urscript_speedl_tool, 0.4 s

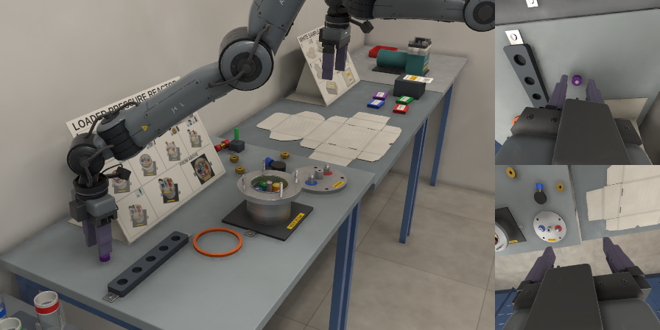R 246 411 1481, 0 100 0, 47 0 88, 94. L -308 647 961, 0 100 0, -72 0 70, 38. Base. Camera 1510, 0 43 90, 100 -1 0

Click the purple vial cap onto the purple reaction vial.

speedl(in_tool([0.000, 0.000, 0.000, 0.00, 0.00, 0.00]), a=5) # right
rq_move(0) # right
speedl(in_tool([-0.005, 0.002, 0.015, 0.00, 0.00, -0.02]), a=5) # left
rq_move(152) # left
set_base([0.000, 0.000, 0.000])
